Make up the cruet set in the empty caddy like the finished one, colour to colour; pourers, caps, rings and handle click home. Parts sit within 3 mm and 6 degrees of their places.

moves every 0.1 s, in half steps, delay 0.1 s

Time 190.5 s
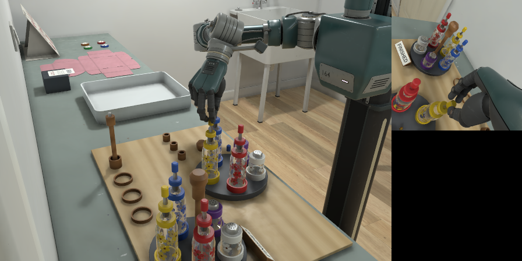C528 R511598456500600500452500412011t514533625i525558626m506560625r490542556l478541551e512573557

R500488498i499504500r500500505l500499504
Rr500500503
Rr500500502l500500502
Rr500500502
Rt500504500i500496500m500497500r500499505l501499504
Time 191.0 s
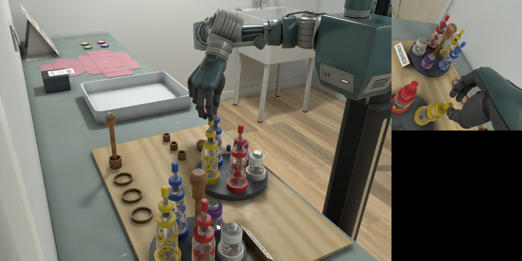C528 R511596456500600500452500412017t515531625i524563626m507563625r490541561l478540555e511571557

R502498498t500506500i500494500m500495500
Rt500506500i500493500m500495500
Rt500506500i500493500m500495500
R502502500t500506500i500493500m500495500
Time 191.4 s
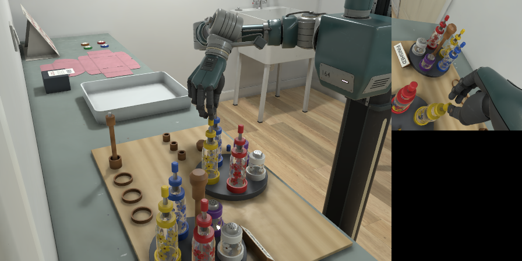C528 R511596456500600500452500412006t515536625i524557626m506558625r490540566l479539559e511571556

R502512500t500506500m500495500
R504520501
R504524501t500506498i499495498m500497499r500500499
R502532500t501508497i499494498m499497498r500500497l500500498
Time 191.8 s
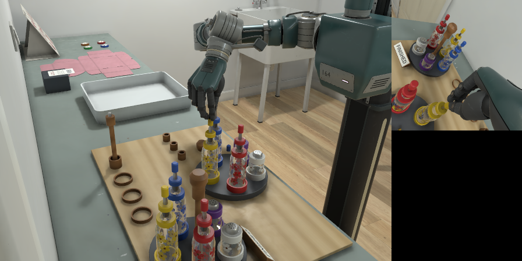C528 R511597456500600500452500412000t515542625i524552626m507554626r490540566l479539559e512572557

R502536500
R502540500t501509497i498495498m499495497r500500497l501500497
R502540500t501508497m500494497r500500497
R500538500t502509497i497494498m500493497r500500497l501501498
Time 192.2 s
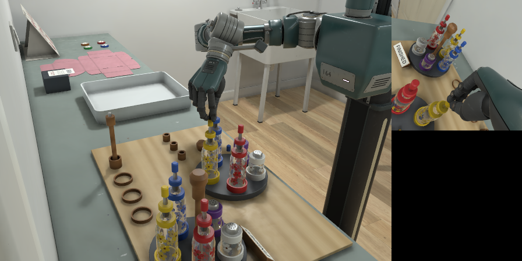C528 R511598456499600498452498412000t514544624i524551626m506555626r490540563l479539557e512573557

R500526498t502510496i498493497r500500497l500500498
R500512498t502511496i498492497m500492496r500500497l500500498
R500500498t502512495l500500498
R502490500
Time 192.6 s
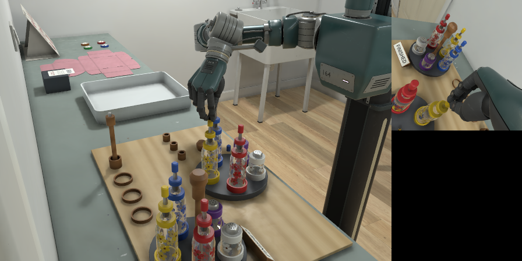C528 R511598456500600500452500412000t515544624i524551626m506555626r490540560l479539554e512573557

R504490499r500501498l500501498
Rt502511496
hold
Rr499501499l500501499
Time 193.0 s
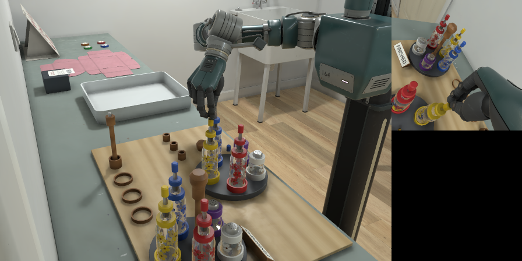C528 R511596455500600500452500412000t514545623i524550626m506553625r491541558l479540552e511572556

R504498499l500501499
Rr499501499
R504500499r500501499l500501499
R504502501t502508497i498494498m500496498r500501499l500501499
R504510501t501501500i499498499m500499500r500501499
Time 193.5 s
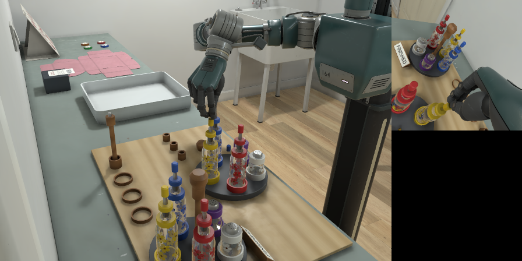C528 R511596456500600500452500412000t515545623i524550626m506553625r490542556l478542551e511572556

R504522501r500501501l501499501
R504532499i499499499r500500502l501499502
R502544500t501506498i499497499m499497499r500499503l501499503
R500552500t502509496i499495498m499495497r500500501
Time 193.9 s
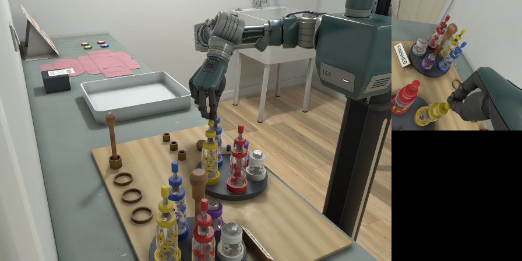C528 R511597456499600498452498412000t514545623i524550625m506554625r490542557l479541552e512573557

Rt501505498i500497499m500496498l500500501
R498544500t502505498i499496498
R498530498t502507498i498496498m500493497e501502504
R498514498t502508498i498495498l500500499
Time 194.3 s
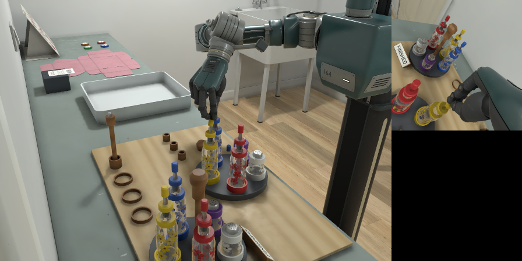C528 R512597456499600498452498412000t514546622i524549625m506555626r490542558l478541553e512574557

R500500498
R500494500t503511496i498494498m500493497r500500499
R502494500t502509497i499496499m500495498l501500499
Ri499498499
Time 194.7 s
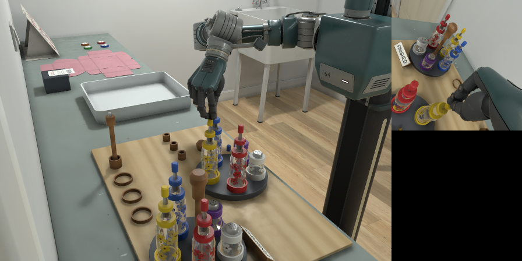C528 R511597456501600500452500412000t514545623i523548625m506553625r490542558l478541552e511572557

Rt503510496i499497498
Rt502509497
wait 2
R504502499t502509497i499498499
R506506501t502504499i499500500m500497499r500501499
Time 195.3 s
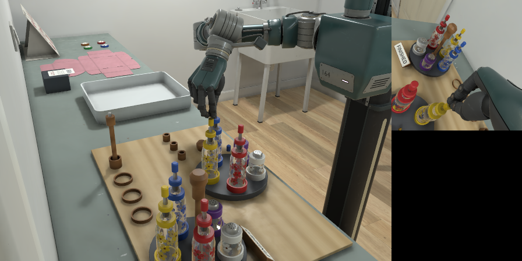C528 R511596456500600500452500412000t513545624i524547625m506553625r490542557l479541552e511571557

R504514501t502501500i500501500m500498499r500500501l500500502
R504524501t501503499i500499500r500499503l500499503
R504536501t502507498i499497499m499496498
R504546499
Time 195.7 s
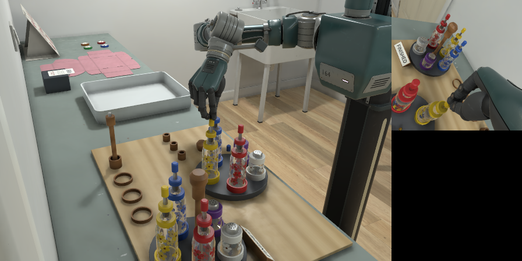C528 R511598456499600499452499412000t513544624i524548625m507554626r490542559l478540554e512572557

R504548499t503508498
Rt504509497i499496498m500494497r500500499l500500499
R502534498t504510497i499495498m500493497l500501499
R501518496t504511496r500501498l500501498
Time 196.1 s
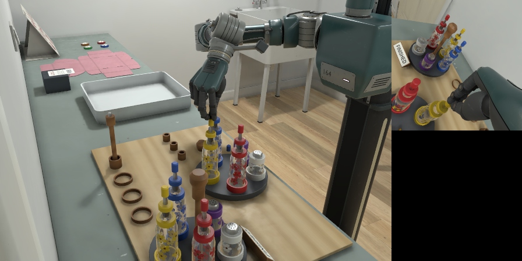C528 R511598457499600498452498412000t512545624i524549625m506555626r490541560l478540554e512573558

R501504496
R502492498t504513495i497493497m500491495r500501498l500501498
R504488499
hold
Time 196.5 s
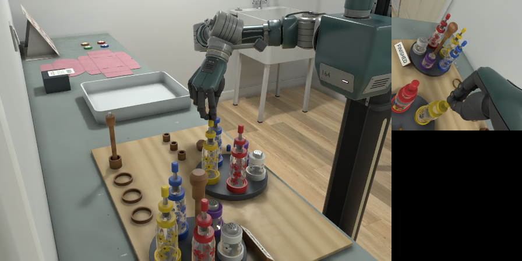C528 R511597456500600500452500412000t514545624i524549625m506554626r490542558l478541552e512572557

Ri498494498m499493497r499501498
Ri498495498l501500499
hold
R502502500t503510496i498495498m500493497
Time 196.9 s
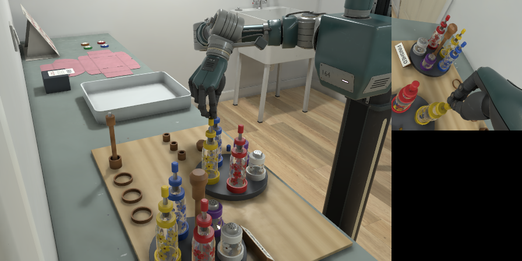C528 R511596456500600500452500412000t513546623i523548625m506553625r490543556l478542551e511572557

R504506499i499496498
R504516499r500500501
R504526499t503510497m500494497l500500501
R504540499t503505498i500498499m500496498r500499502
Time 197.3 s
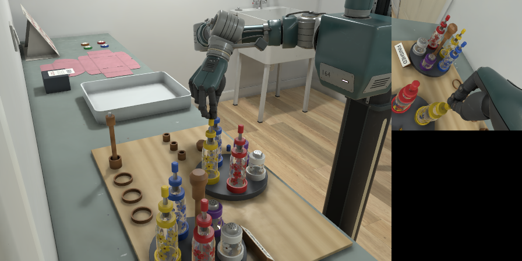C528 R511597456500600499452499412000t513545623i523547625m506553625r490543556l478542551e512572557

R504550501r500499502l501499502
R502554502r500499503l501499502
Rl501499502
R502540498e501508504
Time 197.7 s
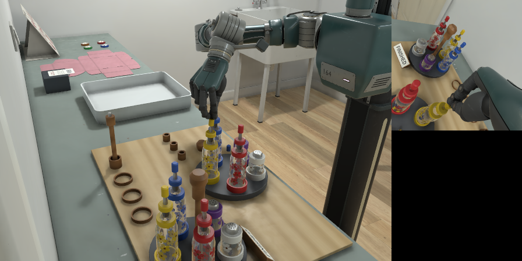C528 R512597456498600497452497412000t513545623i524547624m507554625r490542559l479541553e512573557

R502524498l500500501
R500510498
R502498500
R504494499r500499501
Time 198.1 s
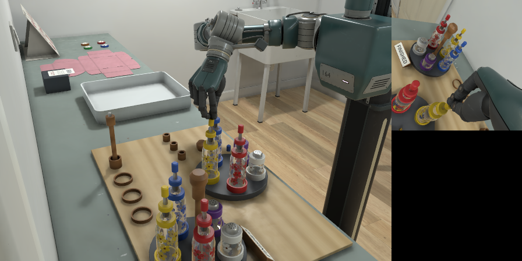C528 R511597456500600500452500412000t513544623i524546624m507553625r490542560l478540554e511572557

Rt503507498i499500499
Rt503508498r500499500
Rt503509498m499495498r500500499l501500499
R502498500r500501498
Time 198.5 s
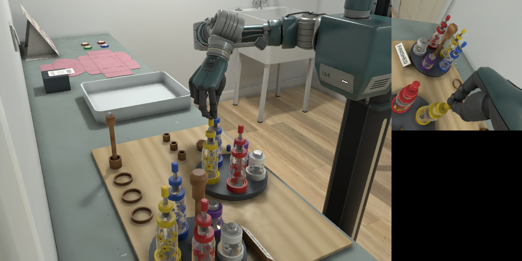C528 R512596456500600500452500412000t513544624i523547624m507553625r490541560l478541554e511572557

Rt503509497
Rt503506498m500496498r500501498l500501499
Rt502501500i500502501m500498499r500500499l500501500
Ri501503500m500499499r500499502l500499502
Rt502501499r500499503
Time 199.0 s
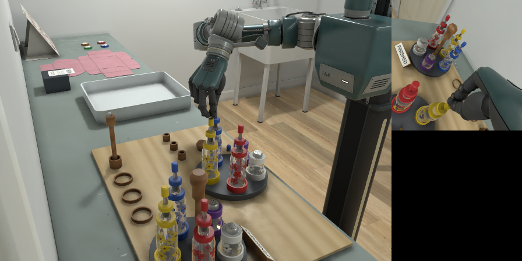C528 R511596456500600500452500412000t513544624i523548625m506553626r490542558l478541553e511571557

Rr500499503l501499503
Rt501502499r500500502
Rm500498499
R504494501
R505478503t501495500i502509501m500504500r500500501l500500501
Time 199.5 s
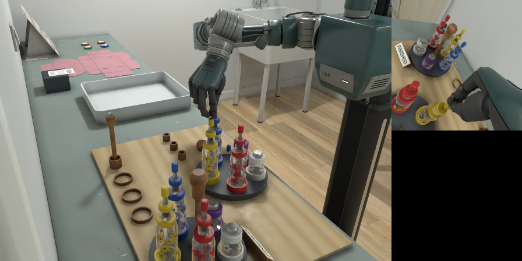C528 R511596456500600500452500412000t513544624i523548625m506553625r490541562l479540556e511571557

R509466515500498500500t501485500i503517502m500512500r500500502l500500502
R517472540500496500500t501479500i502520501m500516500r500499503
R526484567500496500500i501517500m500513500r500499503l500500502
R533500586500494500500i499509499r500500502
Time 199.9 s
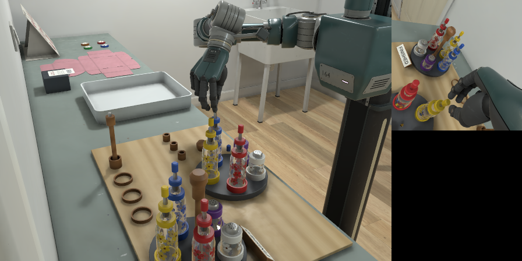C528 R513591460500600500453500412015t514532624i526562626m506563625r490541564l479540558e512569560

R537510593500494500500t501497500r500500501l500499501
R537518593502494500500i499501500
R536524589502494500500t501501501i499500500e538504599
R533538586502494500500
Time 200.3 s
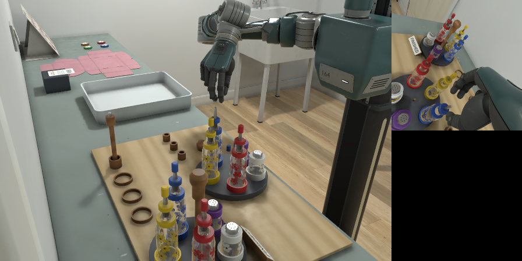C528 R519593479500600500457500410032t514523624i525570625m506570625r490540566l478539559e516571579

R532552580500494500500
R526570567500494498500
R521580551502494498500
R516590536502494500500
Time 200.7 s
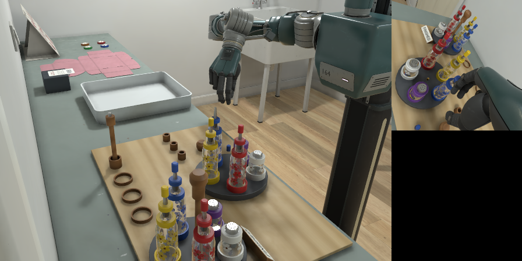C528 R525604496500600499460499408031t515524624i524570626m506570625r490540566l478539559e527574600

R513596526500494500500
R509600517
R506596511500496500500
R505584503500494500500
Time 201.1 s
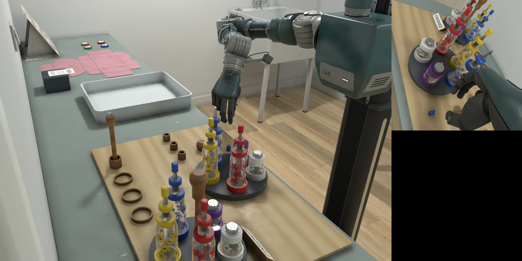C528 R528624503500600500464500407031t515524624i524570626m506570625r490540566l478539559e535579608

R504568501
R504550499500498502500
R504534499500498502500
R502516498
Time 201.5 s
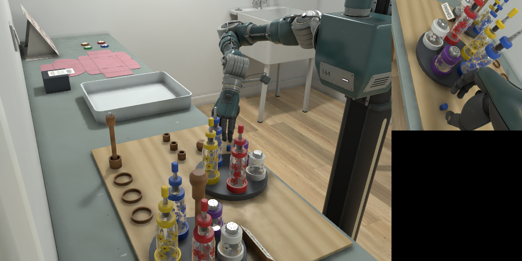C528 R528639503500600500467500406031t515524624i524570626m506570625r490540566l478539559e537583609

R502504500
hold
hold
R502518500t500504500i500495500m500496500
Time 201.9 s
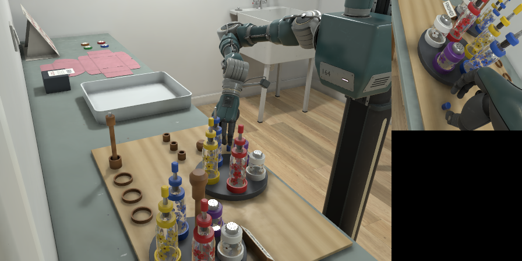C528 R528641503500600500467500405031t515524624i524570626m506570625r490540566l478539559e537584609

R502534500t500505500i500494500m500495500
R502536500t500505500i500494500m500495500
R502526500500500500500t500505500i500494500m500495500
R502514500t500504500i500494500m500495500
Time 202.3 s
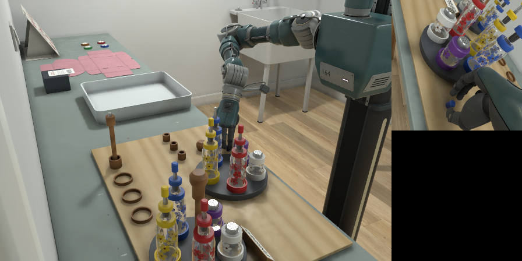C528 R528646503500600500467500405023t515528624i524566626m506566625r490540566l478539559e537586609

Rt500504500i500494500m500495500
Rt500505500i500494500m500495500
Rt500505500i500494500m500495500
Rt500505500i500494500m500495500
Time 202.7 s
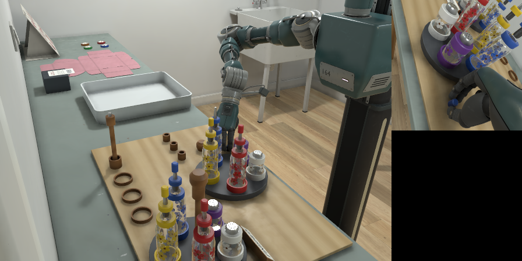C528 R528649504500600500467500405011t515533625i524558626m506560625r490540566l478539559e537587608

Rt500500499i499499500m500495500
Rt500503499i499497499m500499499
Rt501508497i499495498m500498498r500500499l501500499
R504496499t501512497i499494498m500498498r500500497l501500497
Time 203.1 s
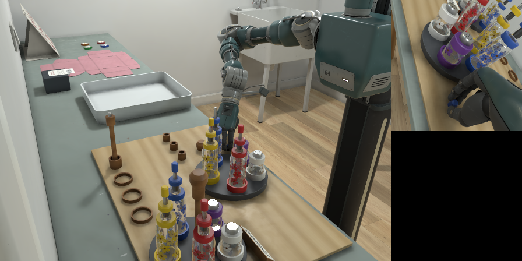C528 R528649504500600500467500405007t515533625i524556626m506556626r490540566l478539559e537587608

R504480497
R502460498t501509498m500496499r500500497
R502440498i498494498m500496498r500500497l501500497
R500424498m500495498e493466505
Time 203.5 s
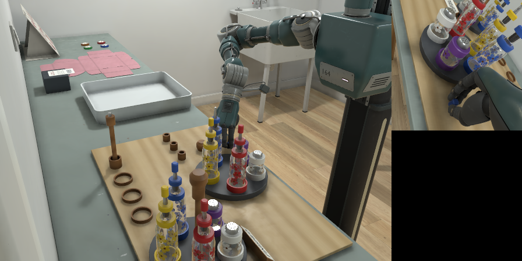C528 R528645503500600500467500405005t515536624i524555626m506557625r490540563l479539557e537586609

R499410494t502509497r500500497
R496402489t502511497r500500497l500500498
R492402479l500500498
R489406470i499493498r500501497l500501498
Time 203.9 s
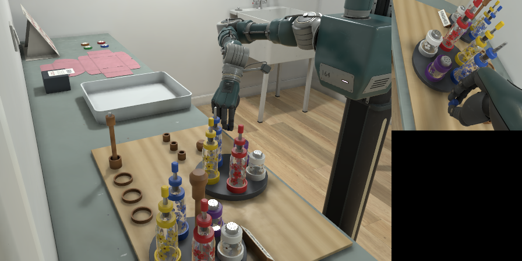C528 R527626503500600500467500406005t515536624i524555626m506557625r491540560l479539554e535579608

R482412456t501512496i498493497m500495497
R476418445l500501499
R470428434r499501499l500501499e450482423
R467438429e454480421
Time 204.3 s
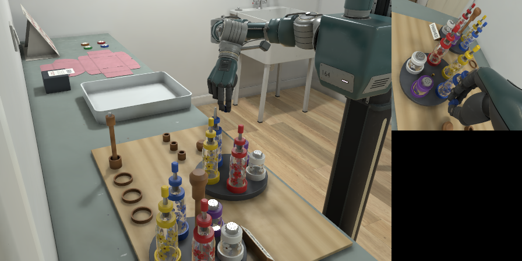C528 R523607494500600500468500405005t515536624i524555626m507557625r491541557l479540552e526576598

R470452432e462486432
R476464443m499494498r500502499l500501499e472490442
R483480458
R489494471
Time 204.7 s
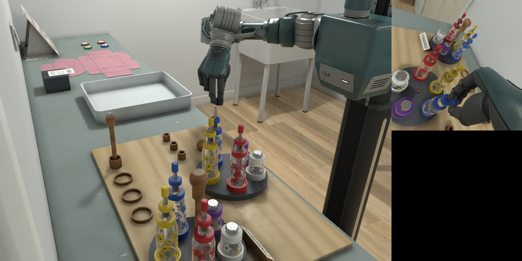C528 R516597480501600500468500405005t515536624i524555626m507557625r490542556l479541551e517573582

R495502485
hold
hold
hold
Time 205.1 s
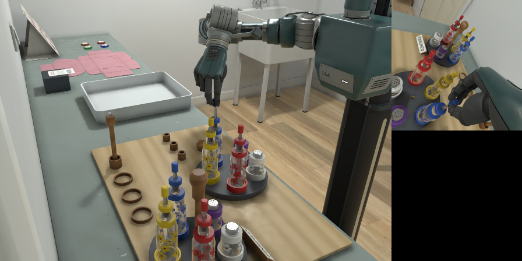C528 R515596476500600500468500405004t515536624i524555626m506557625r490543556l478542550e516573578

R502502500
R504506499
R504510499
R504512499
R504512499
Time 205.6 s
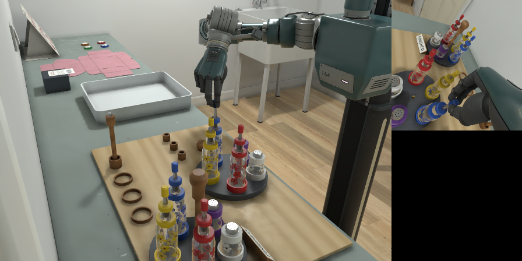C528 R515597476500600500468500405004t515536624i524555626m506557625r490543556l478542550e516573579

R504510499
R502510498
R502512498
R502512500
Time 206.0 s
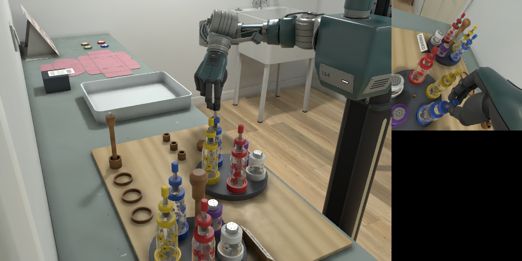C528 R515600476500600500468500405004t515536624i524555626m506557625r490543556l478542550e516574579

R504510499
R504498499
hold
R502500498
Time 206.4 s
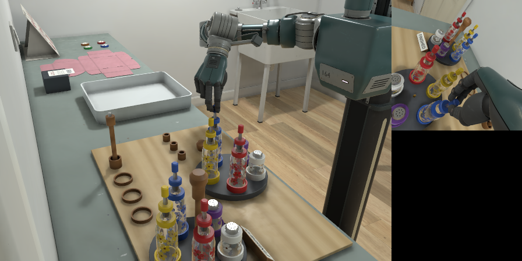C528 R515601477500600500468500405004t515536624i524555626m506556625r490543556l478542550e516575579

hold
hold
hold
R502498500t501510497i499495499m500495498
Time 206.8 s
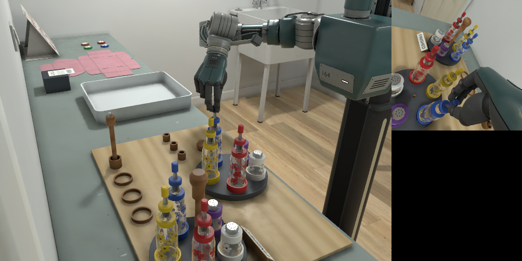C528 R515601476500600500468500405004t515536624i524555626m506556625r490543556l478542550e516575579

Rt500504499i500498499m500498499
R502496500t500499500i500500499m500501500
R504494499t500499500i500501500
R504486499t500498500i499502500m500502500
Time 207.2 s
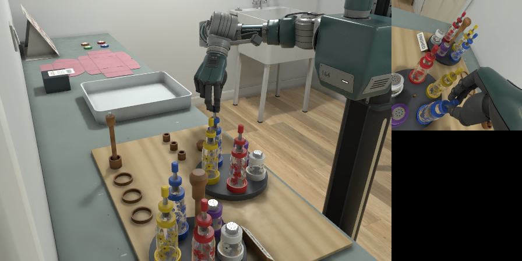C528 R515601476500600500468500405005t515536624i524555626m506557625r490543556l478542550e516575579

R504482499t500498500i499502500m500502500
R502480498t500496500i500505500m500505500
R502482498i500506500r500499502l500499501
R502488498t501499500i500504500m500503500r500498506l500498505
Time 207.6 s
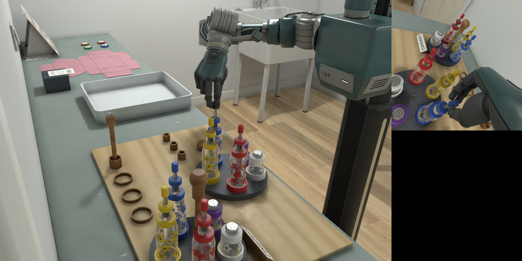C528 R515597476500600500468500405012t514532625i523558626m506560625r490543556l478542550e516574579

Rr500498505l500498504
Rr500497505l501499506
Rr500498503
Rt500504500i500497500m500497500r500500505l501499505
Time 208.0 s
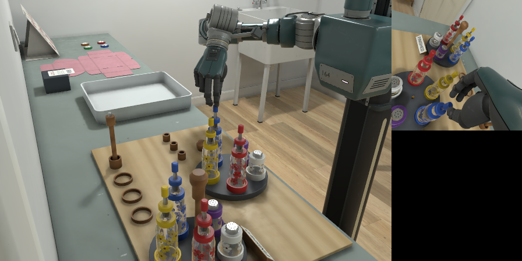C528 R515596476500600500468500405016t515531625i523562626m506563625r490540561l478540555e516573578

R502498500t500506500i500494500m500495500
R502498502l500500502
Rt500506500i500494500m500495500
R504502499t500505500i500494500m500495500
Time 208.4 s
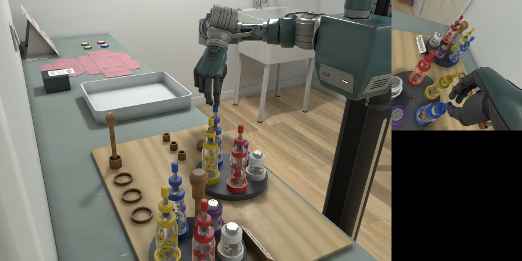C528 R514596476500600500468500405007t515536625i524558626m506559625r490540566l479539560e516573578

R504510499t500505500i500494500m500495500
R504520499t500504500m500495500
R504524499t500505499i500497499m500498499l500500499
R504528499t501509497i499494498m500496498r500500498l500500498
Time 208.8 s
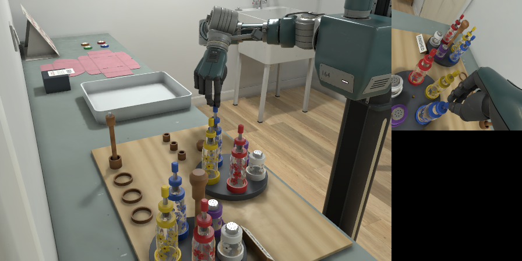C528 R515597477500600500468500405000t515542625i524552626m506554626r490540566l479539560e516574579

R502532500t501513495i498493497m500494497r500500497l501500497
R502538500t502515494i497492496m500492496
Rr500500497l501501497
R502536498r500500497
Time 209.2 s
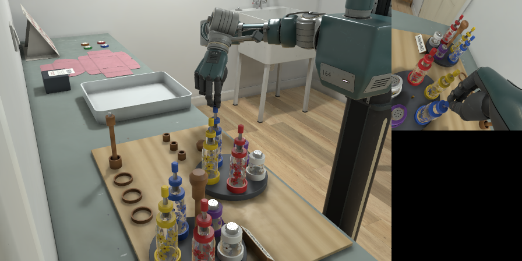C528 R515598477499600498467498405000t515544624i524552626m506554626r490540564l479539557e516575579

R502524498i498491497l500500498
R502510498r500500497l500500498
R502498498
R502488498r500500497l500501498
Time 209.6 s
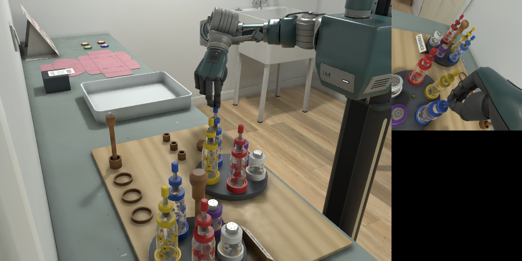C528 R515598477500600499467499405000t515544624i524552626m506554626r490540561l479540555e516574579

R504488499t501513495r500501497l500501498
Rt501509497i498494498m499496498
Rt501510497r499501499l500501499
Rt501511496i498493497m499495497r499502499
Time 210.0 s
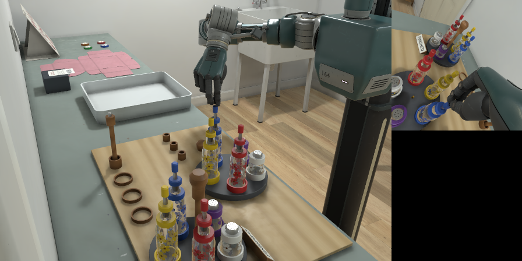C528 R515596476500600500468500405000t515545624i524551626m506552625r491541557l479541552e516574578

Rt502512495
R502502500
R504506501t502512495m500494497l500500499
R504516501t501508497i498494498m500496498r500501498
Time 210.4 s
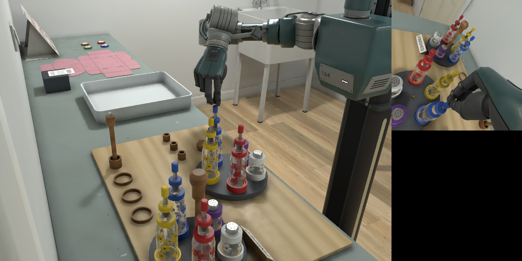C528 R514596477500600500468500405000t515546623i525551625m505552624r490543557l478542552e516574578

R504526501t500502500i499498499m501499500r500501499
R502532500t501503499i498496499r500500501l501499501
R502542500t501505498m500498499r500499503l501499502
R504544499r500499504l501499503
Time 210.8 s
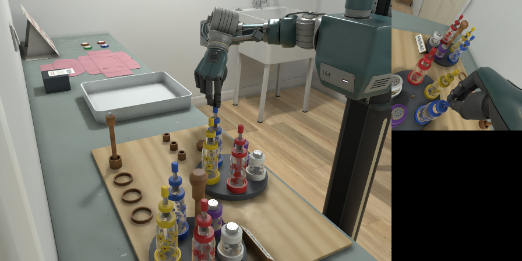C528 R515598477499600498467498406000t516546623i525552626m506552624r490543556l478541551e516575580

R504542499i498495498r500499503
R502528498
R502514498l500500501
R502500498
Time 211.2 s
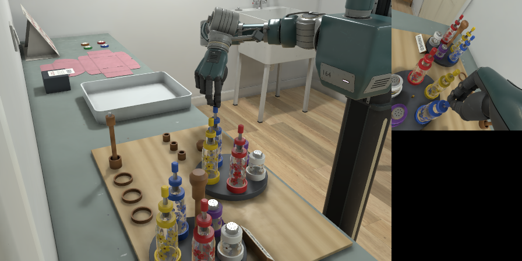C528 R515598477499600499467499405000t515546623i524552626m505552624r490542560l479541554e516575579

R502490498
R504488497e500488500
Rt501507498i499495498m500497499
R504496501t501508498i498494498m500496499r500500499l501500499
